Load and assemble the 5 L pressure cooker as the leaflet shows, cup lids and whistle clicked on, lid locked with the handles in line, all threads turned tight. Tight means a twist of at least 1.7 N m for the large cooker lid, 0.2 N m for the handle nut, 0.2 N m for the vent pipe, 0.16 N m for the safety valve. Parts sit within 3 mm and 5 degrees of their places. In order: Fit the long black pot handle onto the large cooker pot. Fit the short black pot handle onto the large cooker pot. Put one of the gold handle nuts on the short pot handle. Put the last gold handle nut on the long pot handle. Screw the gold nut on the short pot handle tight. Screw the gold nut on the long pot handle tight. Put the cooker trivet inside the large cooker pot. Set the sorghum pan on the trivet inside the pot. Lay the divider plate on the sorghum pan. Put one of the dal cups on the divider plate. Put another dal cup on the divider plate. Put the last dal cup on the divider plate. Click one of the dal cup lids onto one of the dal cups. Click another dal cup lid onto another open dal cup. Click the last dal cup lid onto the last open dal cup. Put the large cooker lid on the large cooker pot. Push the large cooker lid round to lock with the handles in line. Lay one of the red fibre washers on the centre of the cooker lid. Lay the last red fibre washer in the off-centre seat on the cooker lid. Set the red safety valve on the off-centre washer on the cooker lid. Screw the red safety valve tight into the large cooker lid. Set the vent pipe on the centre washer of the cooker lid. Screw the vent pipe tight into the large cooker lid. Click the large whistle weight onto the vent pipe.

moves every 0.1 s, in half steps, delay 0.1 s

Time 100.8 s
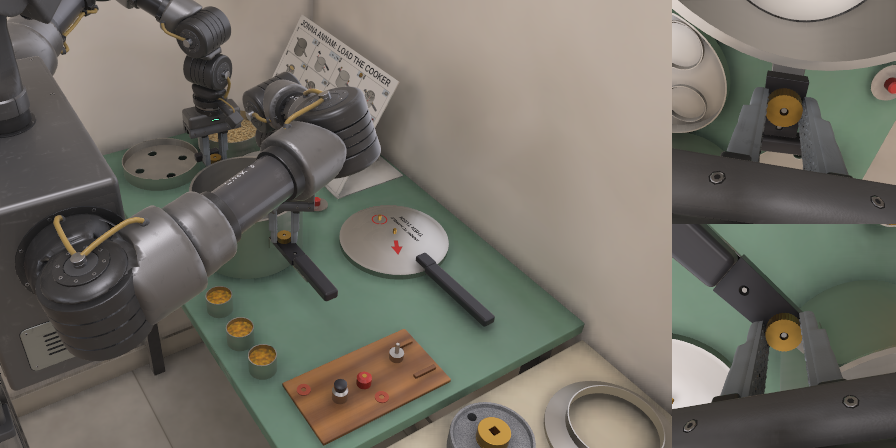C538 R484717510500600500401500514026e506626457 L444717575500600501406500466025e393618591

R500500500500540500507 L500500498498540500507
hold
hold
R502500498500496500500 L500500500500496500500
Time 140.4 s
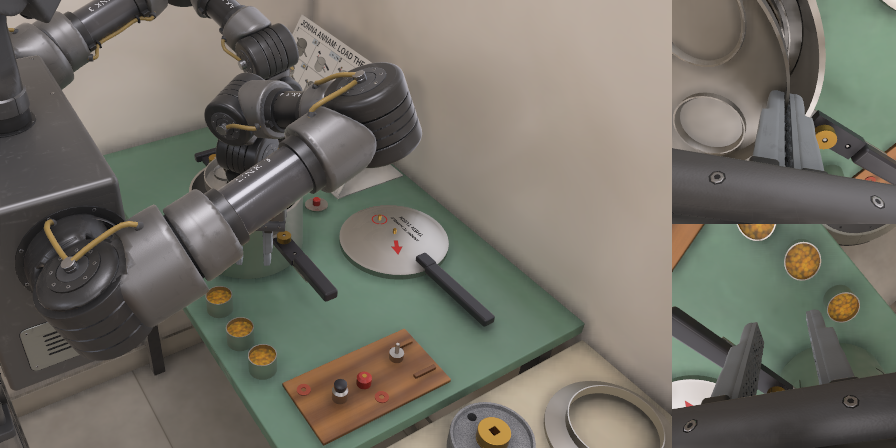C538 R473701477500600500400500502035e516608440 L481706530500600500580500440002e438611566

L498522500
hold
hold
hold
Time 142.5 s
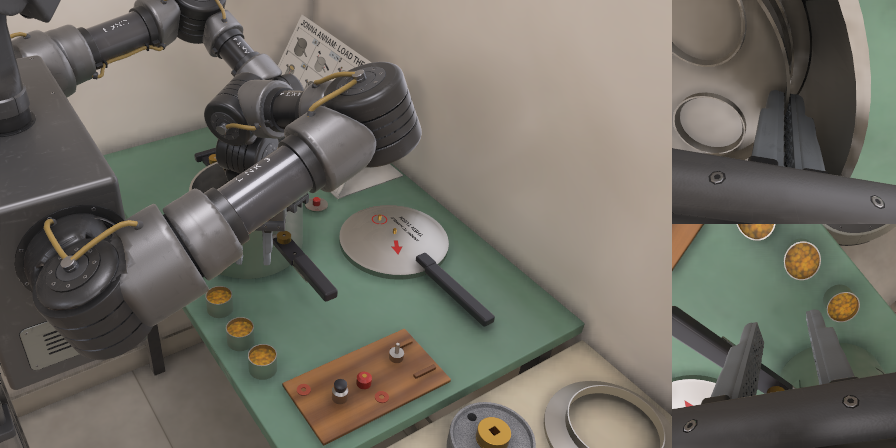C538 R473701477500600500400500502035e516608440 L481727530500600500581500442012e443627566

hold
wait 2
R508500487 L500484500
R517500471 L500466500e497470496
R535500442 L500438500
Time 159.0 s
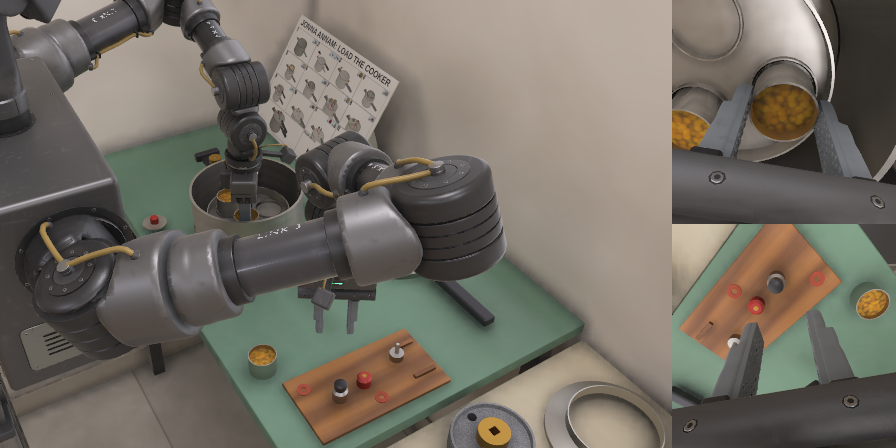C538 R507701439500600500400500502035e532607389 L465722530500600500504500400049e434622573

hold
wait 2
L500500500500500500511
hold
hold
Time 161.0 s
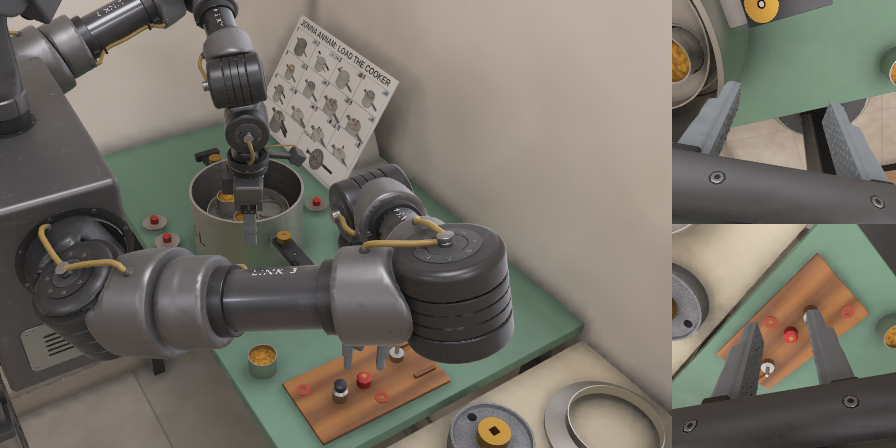C538 R517701422500600500400500502035e530611367 L471705494499600500507501400066e453609546

L523552369500496498500e570542383
L522566375
L521576383500496500500
L516580402
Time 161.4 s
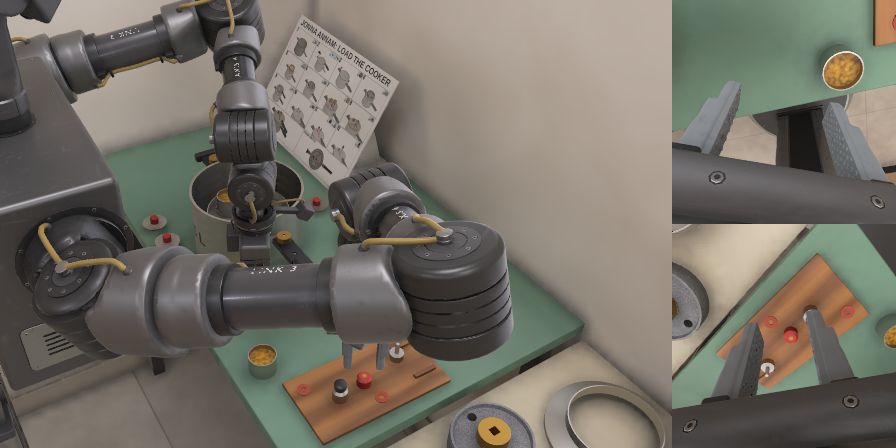C538 R517701422500600500400500502035e530610367 L475715472500600501509501400066e463616528

L514576425
L508560450
L505540471500498498500
L502520488
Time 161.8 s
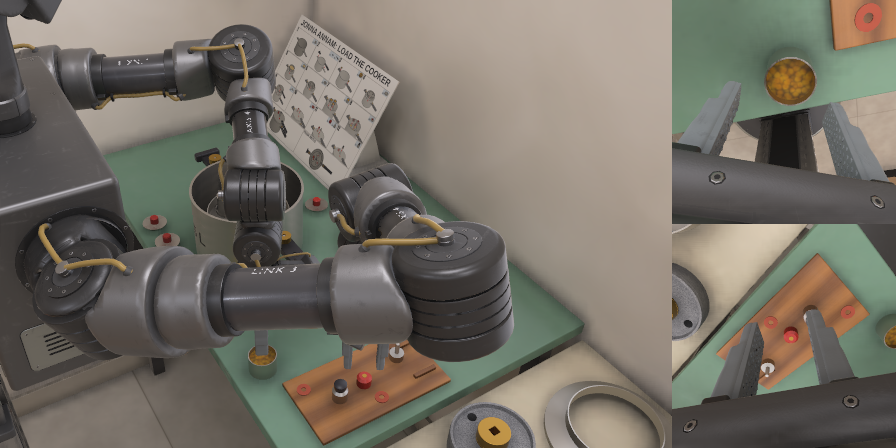C538 R517701422500600500400500502035e530610367 L477729459499600500510500400066e469629512

hold
hold
hold
hold
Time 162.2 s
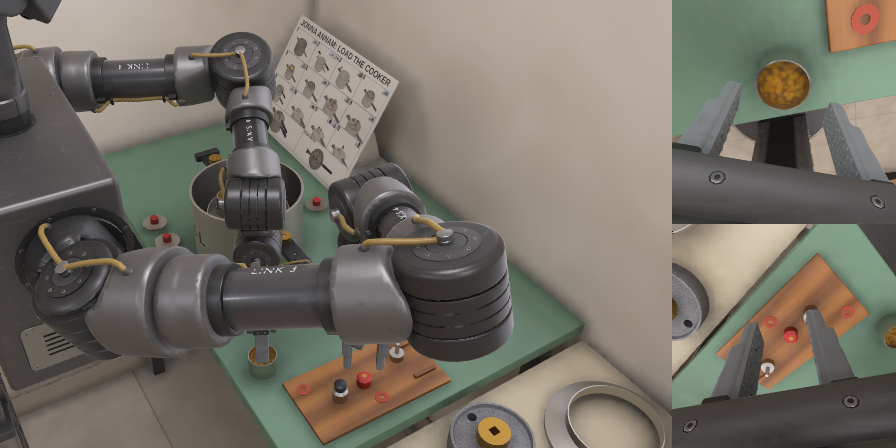C538 R517701422500600500400500502035e530610367 L477730458500600500511500401066e469631510

L500512500
L500524500e503528508
L500540502498502500500e500552510
L500546502
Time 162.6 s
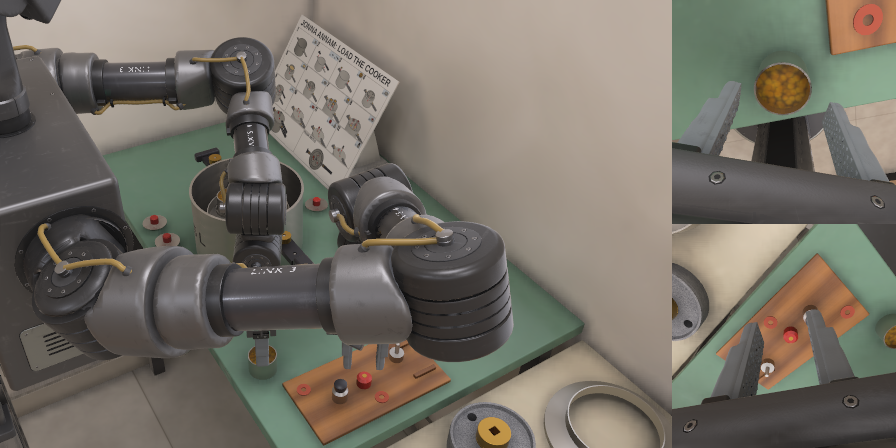C538 R517701422500600500400500502035e530610367 L477734457500600500510500401066e469636510

L500544502
L500534500
L500518500
L498508500
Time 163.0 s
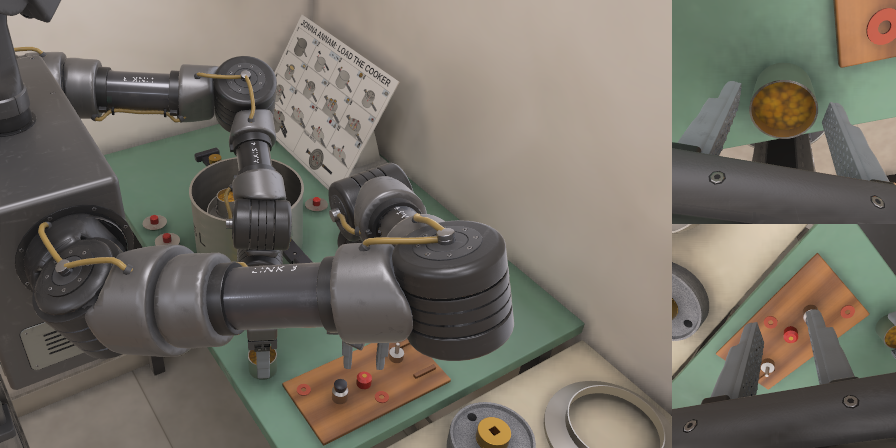C538 R517701422500600500400500502035e530610367 L477741458500600499510500400066e469642510

hold
L498500500500500498478
hold
hold
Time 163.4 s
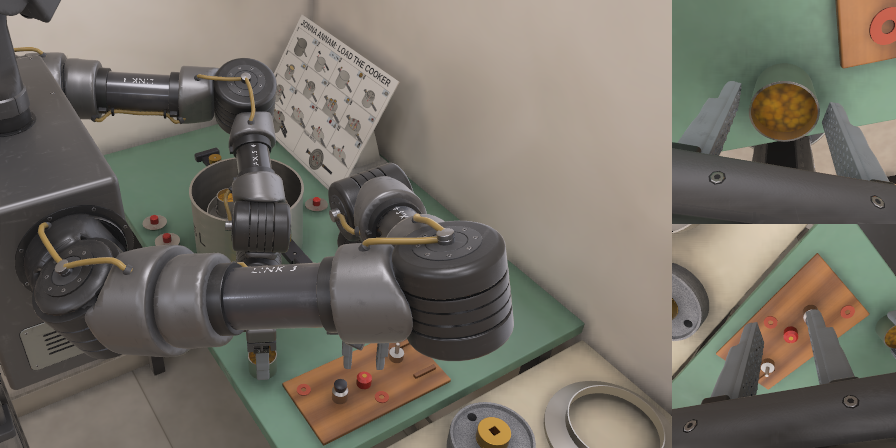C538 R517701422500600500400500502035e530610367 L477742458500600499510499400059e469642510

hold
hold
hold
L500498500500500500493
L500498500500500500504
hold
L500500500
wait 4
L500486500
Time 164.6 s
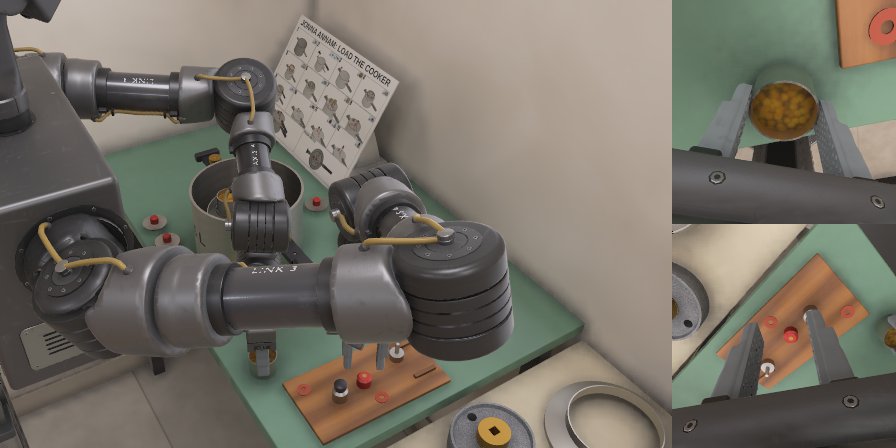C538 R517701422500600500400500502035e530610367 L477742458500600499510499400049e469642510

L500468502
L500438510
L498414523
L497400545500502502500
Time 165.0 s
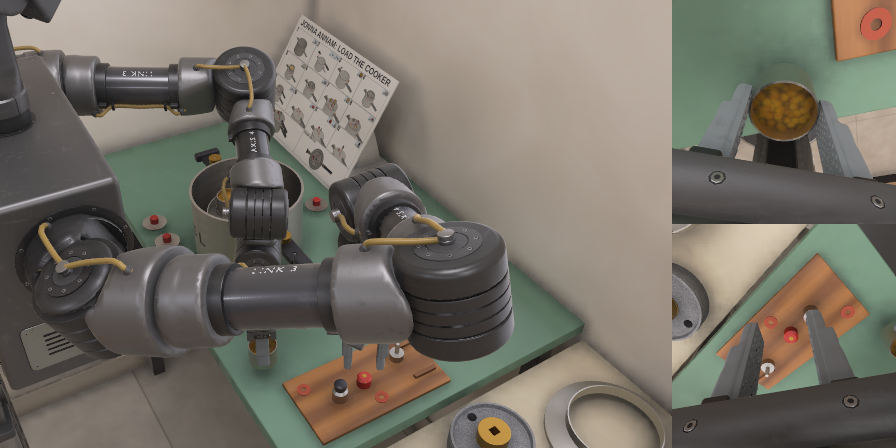C538 R517701422500600500400500502035e530610367 L477734459501600499510499400049e469638512

L495396570
L497404590500502500500
L495416602500502500500
L494428610e450434600
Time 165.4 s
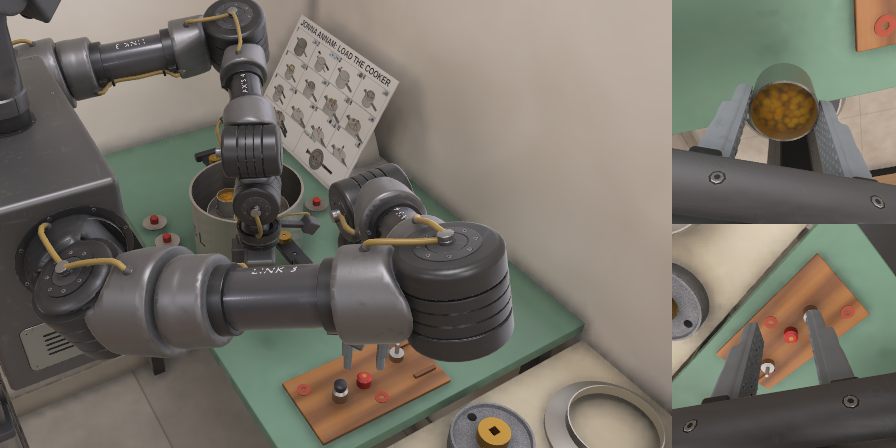C538 R517701422500600500400500502035e530610367 L477714473501600499509499400049e465623525

L495436614500502502500e440420591
L495444618e432424588
L494448623500502500500e426442589
L492456625500502500500e424464590
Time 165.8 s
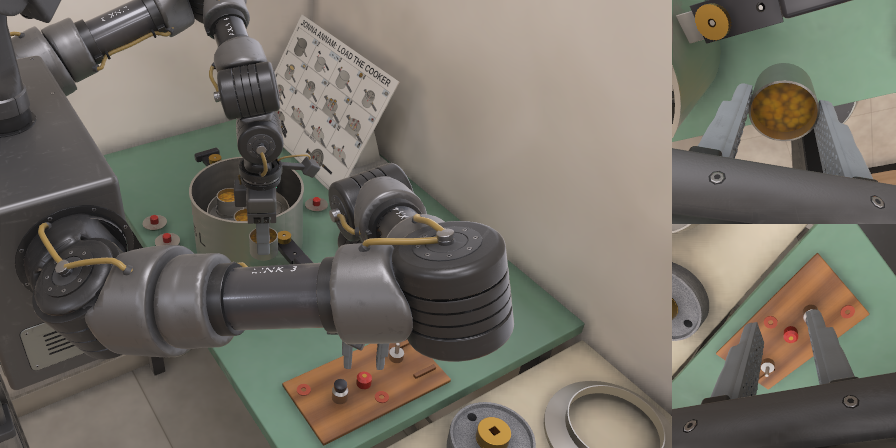C538 R517701422500600500400500502035e530610367 L476702495500600499507499400049e454609544

L495462627500504500500e423474586
L495470631e422484580
L495476629e423488572
R500500498 L493486631502502500500e425496563
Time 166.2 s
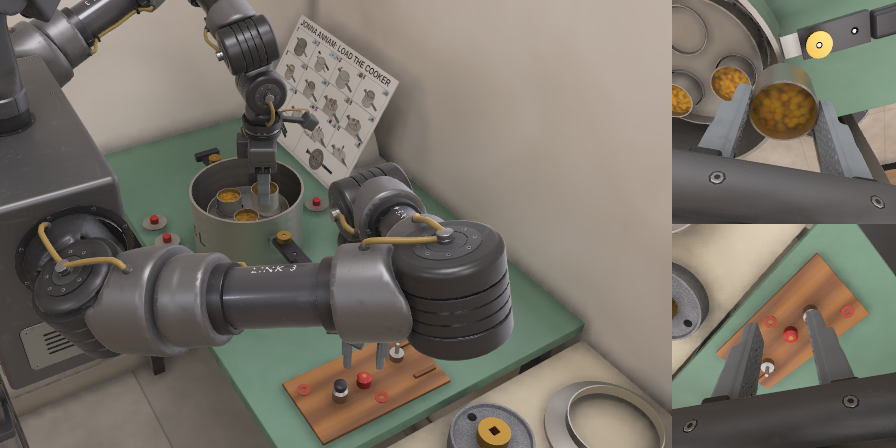C538 R517701422500600500400500502035e530610367 L475695523500600499505499400049e435603565

L495498627e434504556
L494522612500502500500e451522547
L497546590e469532535
L497568555
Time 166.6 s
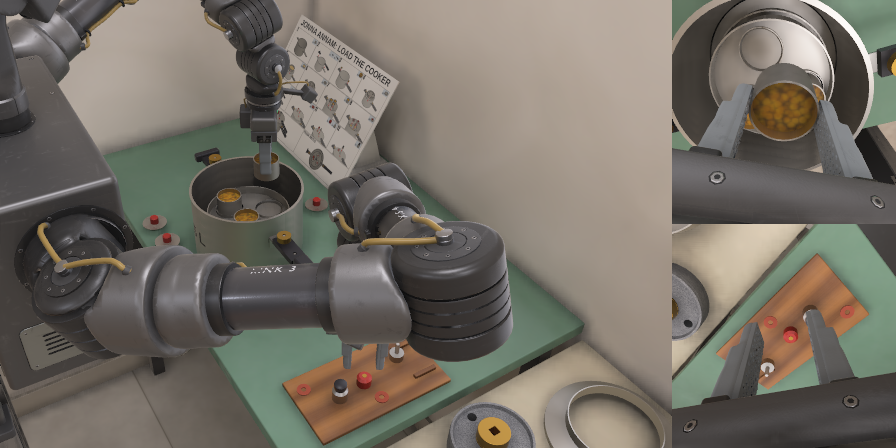C538 R517701422500600500400500502035e530610367 L474696543500600499504499400049e426604573

L500574522e505558517
L500562502
L500544498
L500522498
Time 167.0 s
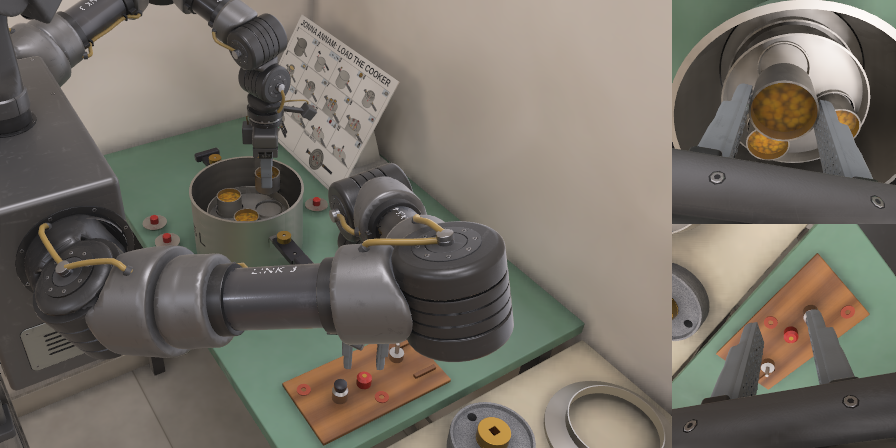C538 R517701422500600500400500502035e530610367 L474710548500600499504499400049e425614577

hold
hold
hold
L500510498
L500522500
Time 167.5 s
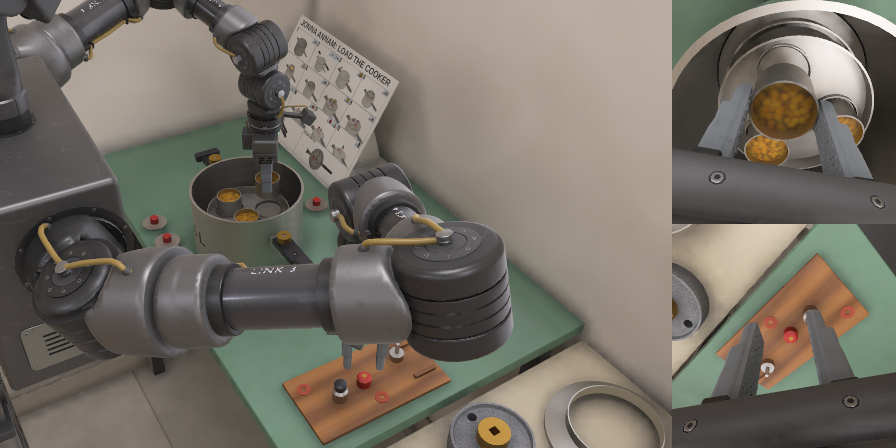C538 R517701422500600500400500502035e530610367 L474711548500600499504499400049e426616577

L500536500
L502540500502502500500
L500536500
L500526500
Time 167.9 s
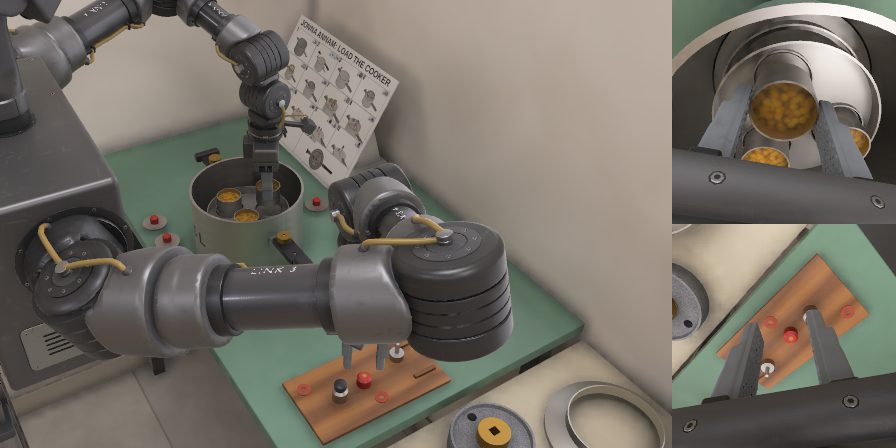C538 R517701422500600500400500502035e530610367 L474717548500600499503499400049e428620577

L498520500
L498516500
L500508500
hold
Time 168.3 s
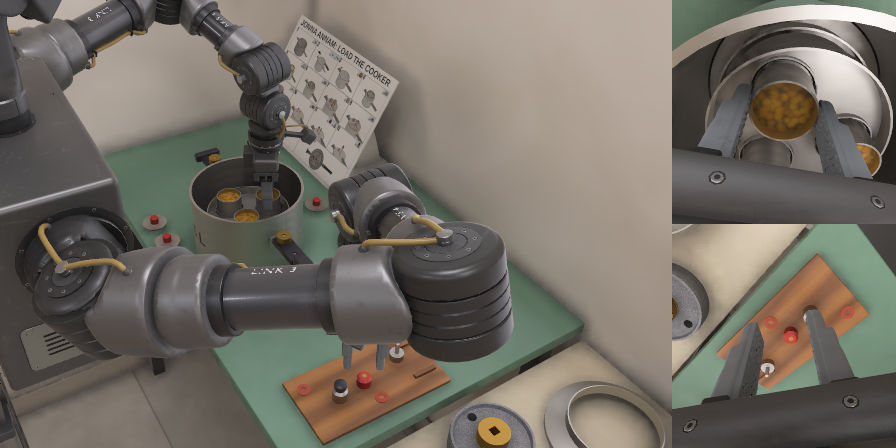C538 R517701422500600500400500502035e530610367 L474722548500600500503500400049e429624577

hold
hold
L500500500
L500502500500500500510
hold
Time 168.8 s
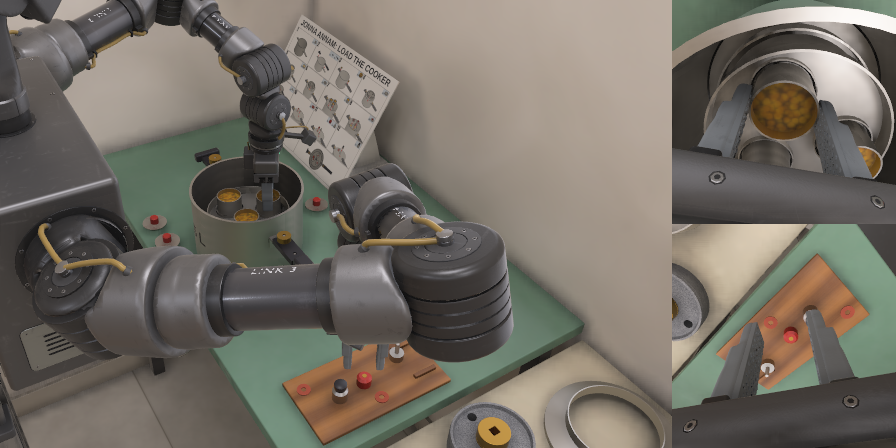C538 R517701422500600500400500502035e530610367 L474723548500600500503500400049e429624577

hold
hold
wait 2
L498488500
L500474500
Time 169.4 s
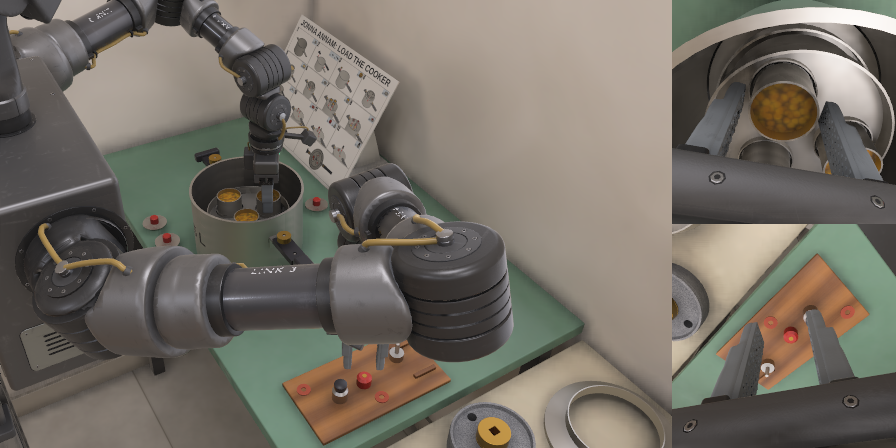C538 R517701422500600500400500502035e530610367 L474723548500600500503500400059e429624577

L505448503
L513430508500498500500
L536420524500496500500
L562422542500496500474
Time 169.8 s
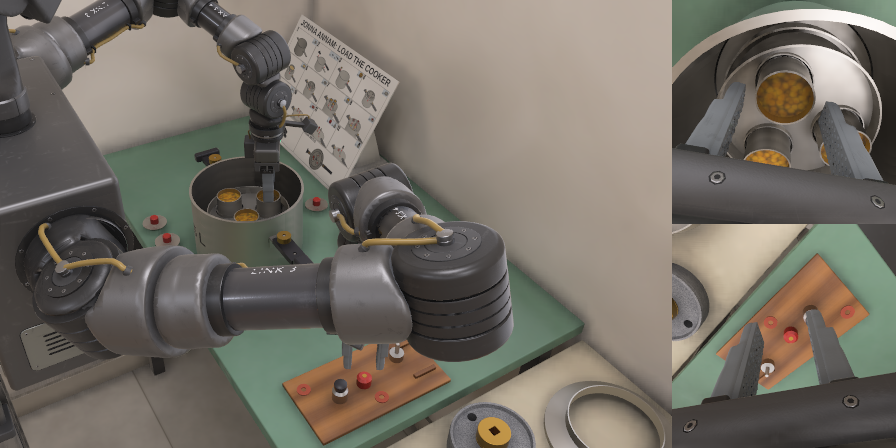C538 R517701422500600500400500502035e530610367 L475714549500600500503500400059e427618577

L585444563500496500500e535470466
L593476574500496500500e552490457
L588522579
L572560577500496500500
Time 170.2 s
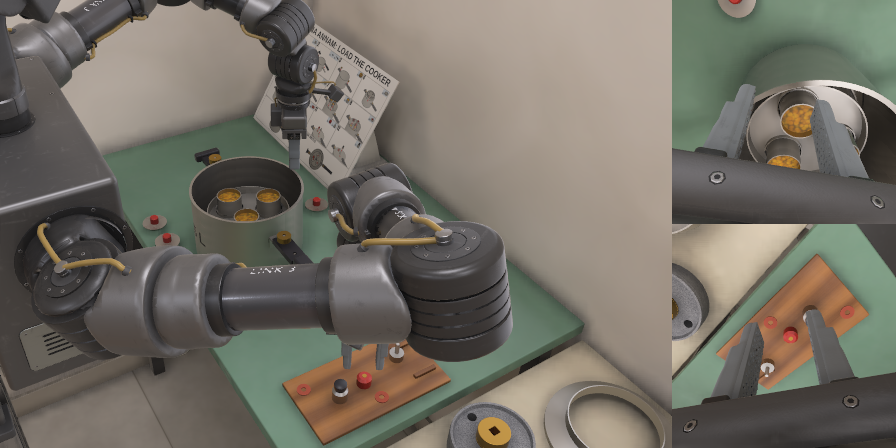C538 R517701422500600500400500502035e530611367 L492703561500600499507499400033e436614569

L548596569502496500500
L524612559502496500500
L505610542
L495596529502498500500e508578501
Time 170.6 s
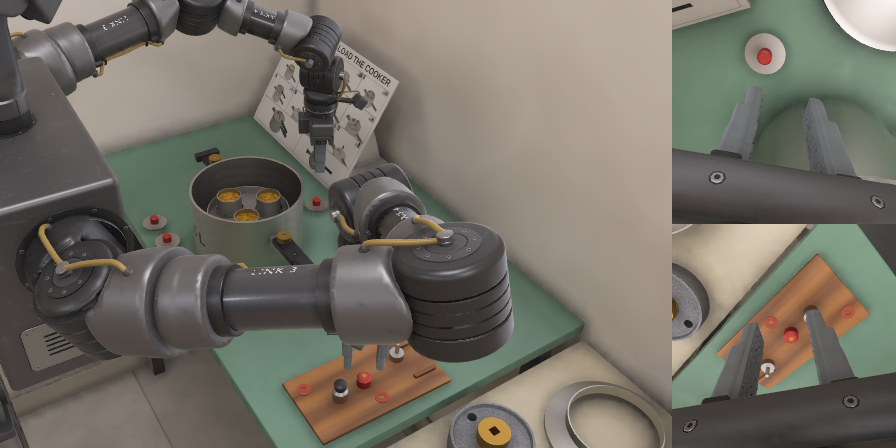C538 R517701422500600500400500502035e530610367 L501721574500600499509499400033e444629564

Re500496500 L490572516e499560504
L491546510502498500500
L495520505
hold
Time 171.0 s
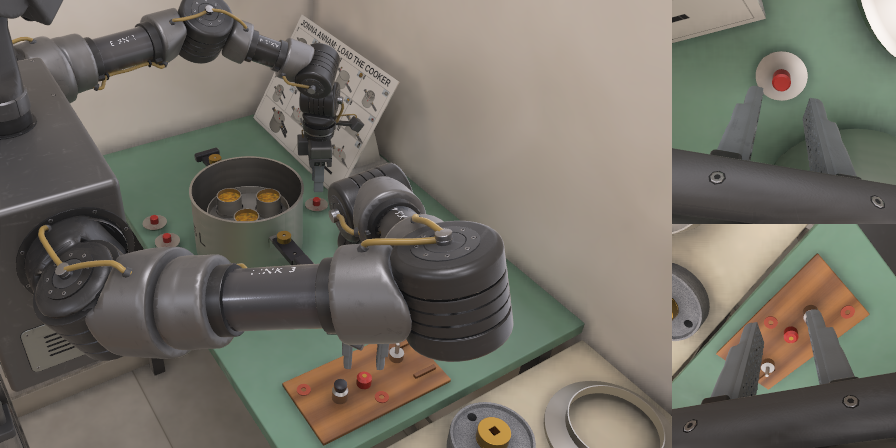C538 R517701422500600500400500502035e530610367 L499733577500600500510500401033e444637565

hold
hold
L500510500
L500524500
